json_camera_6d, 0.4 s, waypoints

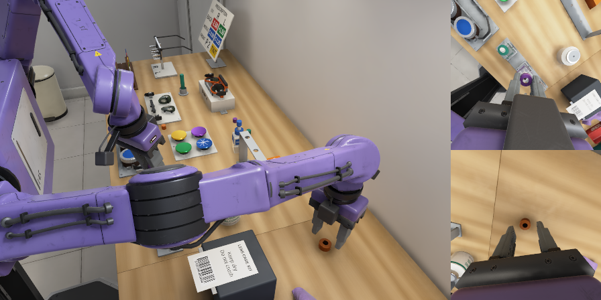R 219 177 711, 2 79 62, 72 42 -56, 45. L -158 32 729, 16 63 76, 84 32 -43, 25. Base. Camera 626, -1 -79 -61
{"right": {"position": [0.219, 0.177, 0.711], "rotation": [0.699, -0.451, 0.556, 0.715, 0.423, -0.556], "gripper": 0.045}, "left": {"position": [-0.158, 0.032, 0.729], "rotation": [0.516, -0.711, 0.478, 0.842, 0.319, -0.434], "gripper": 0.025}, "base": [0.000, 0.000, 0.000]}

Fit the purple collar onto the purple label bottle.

{"right": {"position": [0.219, 0.177, 0.711], "rotation": [0.699, -0.450, 0.556, 0.715, 0.423, -0.556], "gripper": 0.045}, "left": {"position": [-0.159, 0.053, 0.741], "rotation": [0.525, -0.705, 0.478, 0.838, 0.327, -0.437], "gripper": 0.000}, "base": [0.000, 0.000, 0.000]}
